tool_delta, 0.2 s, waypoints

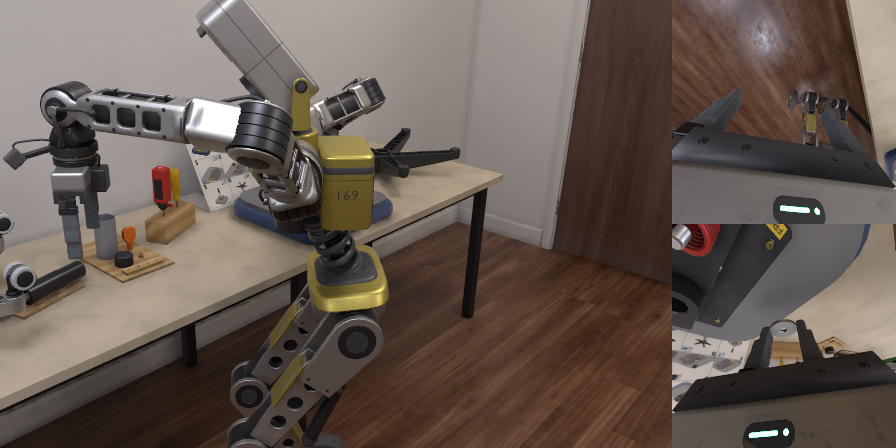R -85 692 2084, -46 88 -11, 24 0 -97, 34. L -387 442 1011, 0 100 0, -10 0 99, 110. Base. Camera 1528, 1 38 93, 100 -2 0

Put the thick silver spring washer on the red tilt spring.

R565464443507501512490 L500501500 B500500500
